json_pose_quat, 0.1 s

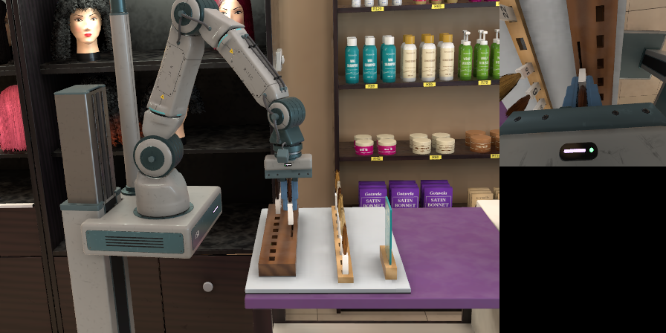R 433 -140 105, 1 -1 -100, -99 -10 -1, 11. Base. Camera 659 -1633 632, -20 94 -27, 98 20 -5
{"arm": {"position": [0.433, -0.140, 0.105], "rotation": [0.001, 0.743, -0.669, 0.008], "gripper": 0.011}, "base": [0.000, 0.000, 0.000]}

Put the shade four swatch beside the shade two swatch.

{"arm": {"position": [0.411, -0.097, 0.102], "rotation": [0.000, 0.743, -0.669, 0.006], "gripper": 0.000}}
